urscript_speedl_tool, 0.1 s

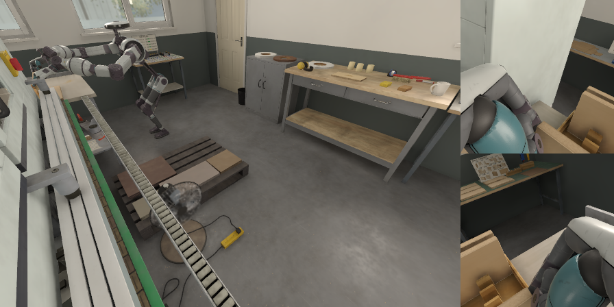R -1934 481 1981, -8 75 -66, -99 2 14, 0, tips 29 54 100, 26 60 154, 9 55 93. L -1635 487 1639, -69 71 -12, -6 10 99, 0, tips 30 -55 100, 24 -82 159, 9 -55 93. Base. Camera 1518, -1 61 79, 100 2 0

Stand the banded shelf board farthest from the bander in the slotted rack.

speedl(in_tool([0.000, 0.000, 0.000, 0.00, 0.00, 0.00]), a=5) # right
rq_move(255) # right
set_thumb([0.000, 0.000, 0.000]) # right
set_index([0.000, 0.000, 0.000]) # right
set_middle([0.000, 0.000, 0.000]) # right
speedl(in_tool([0.000, 0.000, 0.000, -0.01, -0.03, 0.02]), a=5) # left
rq_move(255) # left
set_thumb([0.000, 0.000, 0.000]) # left
set_index([0.000, 0.000, 0.000]) # left
set_middle([0.000, 0.000, 0.000]) # left
set_base([0.000, 0.000, 0.00])
